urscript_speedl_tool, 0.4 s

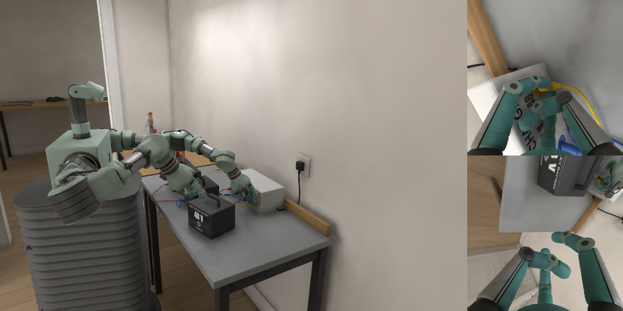R -109 471 949, 53 82 21, 76 -57 30, 31, tips 0 28 102, 18 11 147, -18 11 146. L 95 639 1266, 53 85 -4, -70 41 -59, 18, tips 0 -26 93, 10 7 140, -12 5 140. Base. Camera 685, 0 31 95, 100 -1 0

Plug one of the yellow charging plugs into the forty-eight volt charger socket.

speedl(in_tool([0.000, 0.001, 0.001, 0.00, 0.00, 0.00]), a=5) # right
rq_move(199) # right
set_thumb([0.000, 0.000, 0.000]) # right
set_index([0.000, 0.000, 0.000]) # right
set_middle([0.000, 0.000, 0.000]) # right
speedl(in_tool([0.000, 0.028, -0.010, 0.00, 0.00, 0.00]), a=5) # left
rq_move(216) # left
set_thumb([0.000, 0.000, 0.000]) # left
set_index([0.000, 0.000, 0.000]) # left
set_middle([0.000, 0.000, 0.000]) # left
set_base([0.000, 0.000, 0.000])
